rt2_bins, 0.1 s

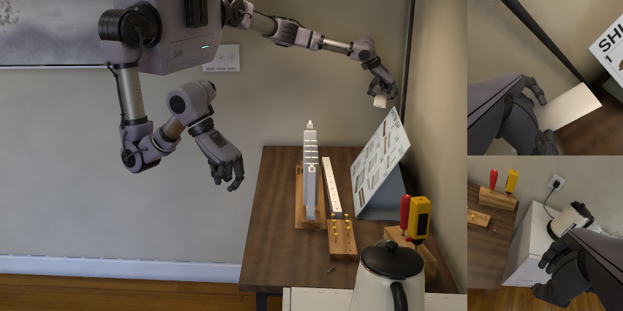R 398 -261 314, -10 3 -99, 99 11 -9, 25, tips 15 27 124, 22 67 125, 5 67 126, -11 40 66, -27 37 59. L 352 806 259, -20 8 -98, -89 -43 15, 25, tips 15 -20 109, 23 -75 110, 5 -46 63, -12 -43 56, -28 -40 51. Base. Camera 1134 -1163 853, -57 73 -37, 79 61 -3

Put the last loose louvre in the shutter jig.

0 142 141 133 141 124 140 184 128 128 128 128 128 128 128 128 128 128 128 128 128 128 128 122 110 122 114 141 131 230 128 128 128 128 128 128 128 128 128 128 128 128 128 128 128 128 128 128
